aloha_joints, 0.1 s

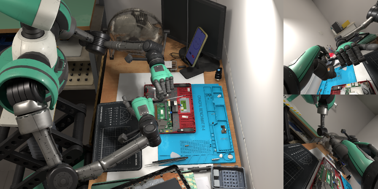R joints 24 38 -27 102 119 -73 -87, 389 -44 119, -5 70 -71, -24 68 69, 0, tips 54 100 77, 23 47 56, 5 44 52, -13 42 47, -28 42 54. L joints 41 25 -38 103 86 -54 -43, 477 -72 177, 9 -57 -82, -13 81 -57, 16, tips 17 -25 107, 17 -69 108, 6 -43 74, -10 -40 65, -22 -40 57. Torso joints 223. Base. Camera 439 -1183 1246, -2 73 -68, 100 -3 -6
[0.723, 0.430, -0.661, 1.800, 1.502, -0.947, -0.754, 0.17, 0.017, -0.025, 0.107, 0.017, -0.069, 0.108, 0.006, -0.043, 0.074, -0.010, -0.040, 0.065, -0.022, -0.040, 0.057, 0.420, 0.665, -0.471, 1.787, 2.085, -1.277, -1.521, 0.00, 0.054, 0.100, 0.077, 0.023, 0.047, 0.056, 0.005, 0.044, 0.052, -0.013, 0.042, 0.047, -0.028, 0.042, 0.054, 0.223, 0.000, 0.000, 0.000]

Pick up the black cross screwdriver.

[0.725, 0.432, -0.659, 1.802, 1.504, -0.950, -0.751, 0.17, 0.017, -0.025, 0.107, 0.017, -0.069, 0.108, 0.006, -0.044, 0.074, -0.010, -0.040, 0.066, -0.021, -0.040, 0.059, 0.420, 0.665, -0.471, 1.788, 2.085, -1.277, -1.521, 0.00, 0.055, 0.100, 0.077, 0.023, 0.049, 0.055, 0.005, 0.047, 0.052, -0.013, 0.045, 0.046, -0.029, 0.042, 0.054, 0.223, 0.000, 0.000, 0.000]
